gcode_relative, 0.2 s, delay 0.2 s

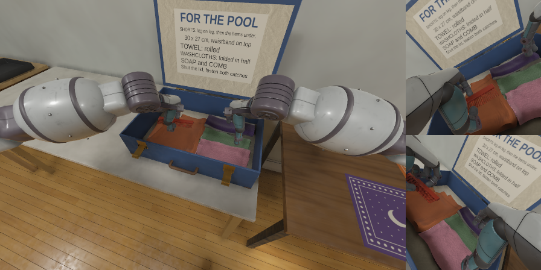R 603 -123 205, -1 4 -100, 100 7 -1, 93, tips 21 2 153, 30 115 155, 6 115 155. L 650 115 196, 3 -1 -100, -99 16 -3, 17, tips 24 -32 133, 26 -83 135, 9 -56 81. Base. Head 0 49. Camera 198 -1 632, 66 0 -75, 0 -100 0

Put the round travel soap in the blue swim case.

T1 G91 G1 X0.0 Y0.0 Z0.0 A0.0 B0.0 C0.0 S93.1
T2 G91 G1 X0.0 Y0.0 Z0.0 A0.0 B0.0 C0.0 S12.8
M100 (base) 0.1 -16.7 0.5
